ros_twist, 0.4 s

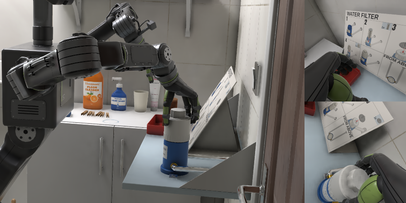R 470 -139 162, 1 -2 -100, 74 67 -1, 73, tips 15 3 124, 21 93 126, 4 90 126, -12 86 122, -26 84 111. L 400 142 241, 28 -21 -94, -58 -82 1, 73, tips 15 -3 124, 21 -91 126, 4 -91 126, -13 -91 121, -27 -91 109. Base. Camera 439 -1524 498, -3 98 -20, 100 4 5

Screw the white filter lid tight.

right_twist: {linear: {x: -0.001, y: -0.002, z: 0.000}, angular: {x: 0.00, y: 0.00, z: -0.15}}
right_gripper: {position: 0.055}
right_thumb: {thumb_x: 0.005, thumb_y: 0.081, thumb_z: -0.016}
right_index: {index_x: -0.002, index_y: -0.045, index_z: -0.004}
right_middle: {middle_x: 0.002, middle_y: -0.028, middle_z: -0.002}
right_ring: {ring_x: 0.000, ring_y: 0.000, ring_z: 0.000}
right_little: {little_x: 0.000, little_y: 0.000, little_z: 0.000}
left_twist: {linear: {x: 0.000, y: -0.001, z: 0.000}, angular: {x: 0.00, y: 0.00, z: 0.00}}
left_gripper: {position: 0.072}
left_thumb: {thumb_x: 0.000, thumb_y: 0.000, thumb_z: 0.000}
left_index: {index_x: 0.000, index_y: 0.000, index_z: 0.000}
left_middle: {middle_x: 0.000, middle_y: 0.000, middle_z: 0.000}
left_ring: {ring_x: 0.000, ring_y: 0.000, ring_z: 0.000}
left_little: {little_x: 0.000, little_y: 0.000, little_z: 0.000}
cmd_vel: {linear: {x: 0.000, y: 0.000}, angular: {z: 0.000}}
